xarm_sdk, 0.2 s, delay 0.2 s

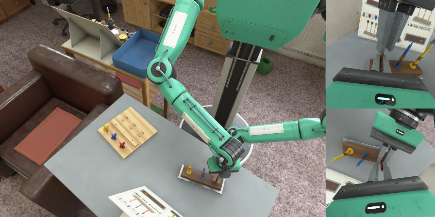R 590 51 106, 1 1 -100, -45 89 0, 15. L 591 54 60, 96 -10 -26, -10 -99 0, 8. Base. Camera 992 -23 1012, -55 -23 -80, -39 92 0
right.set_servo_cartesian([589.8, 50.8, 105.9, 179.9, 0.5, -153.4])
right.set_gripper_position(115)
left.set_servo_cartesian([591.3, 54.3, 59.9, 179.9, -74.7, -5.7])
left.set_gripper_position(58)
base.move(0.0, 0.0, 0.0)

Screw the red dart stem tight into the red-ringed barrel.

right.set_servo_cartesian([589.4, 51.2, 106.3, 179.8, 0.6, -142.7])
right.set_gripper_position(4)
left.set_servo_cartesian([591.4, 55.3, 59.7, 180.8, -74.8, -6.5])
left.set_gripper_position(0)
base.move(0.1, 0.0, 0.0)
